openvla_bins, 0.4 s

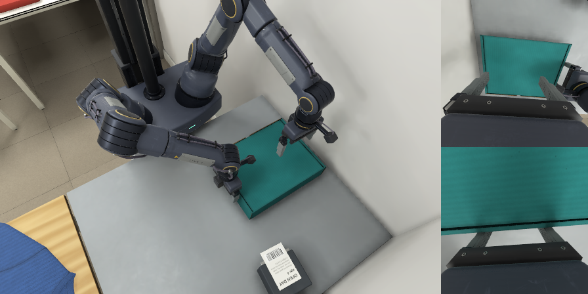R 22 147 1013, 0 51 86, 53 73 -43, 99. L 237 -10 889, -1 51 86, -85 45 -28, 110. Base. Camera 985, 0 -51 -86

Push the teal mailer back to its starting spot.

133 126 130 128 128 128 229 128 128 128 128 128 128 255 128 128 128
